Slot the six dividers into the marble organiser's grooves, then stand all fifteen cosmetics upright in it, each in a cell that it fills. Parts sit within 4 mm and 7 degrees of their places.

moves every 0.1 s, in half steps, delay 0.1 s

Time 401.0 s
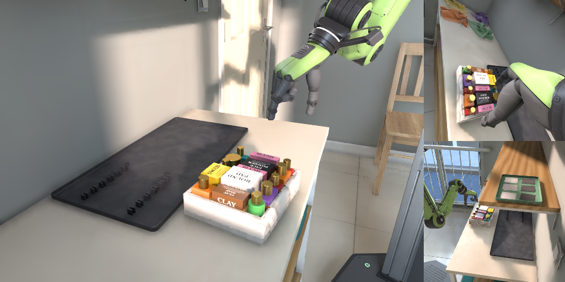C525 R543554398494600504407496463055t515499624i515594625m507543574r490541566e605529465

hold
hold
hold
hold
hold
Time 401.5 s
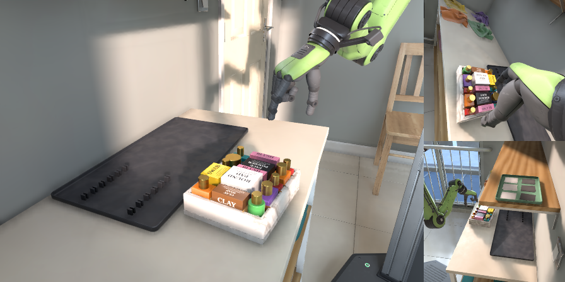C525 R543554398494600504407496463055t515499624i515594625m507543574r490541566e605529465

done
